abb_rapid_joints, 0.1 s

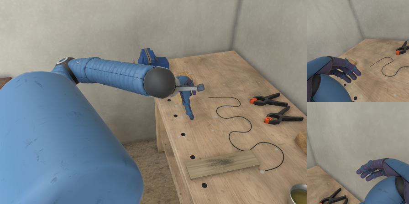R joints 65 57 -29 110 62 -64 75, 802 -327 281, 36 67 -65, 92 -36 13, 116, tips 15 -27 139, 23 111 142, 6 111 142, -11 111 137. L joints 95 37 -70 136 47 -108 115, 599 42 196, 30 -28 -91, -89 -43 -16, 96, tips 15 14 141, 23 -97 142, 6 -97 142, -10 -98 137. Torso joints 232. Camera 28 -204 704, 63 46 -63, 55 -83 -4
T_ROB_R: MoveAbsJ [65.0,57.0,-28.8,110.4,61.9,-64.4,74.8], vmax, fine, tool0;
T_ROB_R: g_MoveTo 116.2;
T_ROB_R: Set_thumb [15.0,-27.0,138.7];
T_ROB_R: Set_index [23.0,110.7,142.2];
T_ROB_R: Set_middle [6.1,110.9,142.1];
T_ROB_R: Set_ring [-10.6,111.5,137.5];
T_ROB_L: MoveAbsJ [94.9,37.4,-70.4,135.8,47.3,-107.9,115.3], vmax, fine, tool0;
T_ROB_L: g_MoveTo 96.1;
T_ROB_L: Set_thumb [15.3,14.3,140.8];
T_ROB_L: Set_index [23.0,-96.6,142.2];
T_ROB_L: Set_middle [5.9,-96.9,142.1];
T_ROB_L: Set_ring [-10.4,-98.0,137.4];
Set_torso [232.4];

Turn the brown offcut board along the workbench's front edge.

T_ROB_R: MoveAbsJ [65.1,56.9,-28.8,110.5,61.8,-64.5,74.8], vmax, fine, tool0;
T_ROB_L: MoveAbsJ [101.5,30.6,-80.0,132.6,51.9,-110.7,126.7], vmax, fine, tool0;
T_ROB_L: g_MoveTo 96.0;
T_ROB_L: Set_thumb [15.4,14.5,140.8];
T_ROB_L: Set_index [22.9,-96.8,142.1];
T_ROB_L: Set_middle [5.9,-97.4,142.0];
T_ROB_L: Set_ring [-10.5,-97.2,137.4];
